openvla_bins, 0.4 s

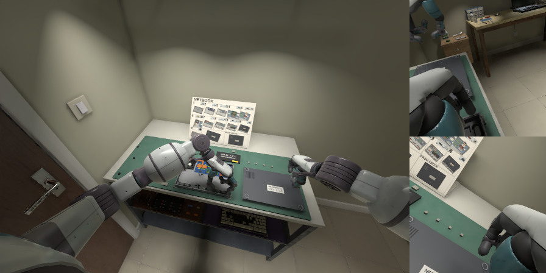R 395 184 674, 1 71 70, 22 -69 69, 16, tips 24 33 133, 26 84 136, 9 54 93. L 80 256 727, -2 94 35, -98 -9 20, 35, tips 23 -20 141, 23 -96 142, 8 -54 92. Base. Head 13 41. Camera 722, 0 -76 -65

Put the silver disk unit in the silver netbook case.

128 128 128 128 128 128 34 128 128 128 128 128 128 128 128 128 107 115 142 130 104 108 81 127 130 130 127 127 130 128 128 128 128 128 128 128 128
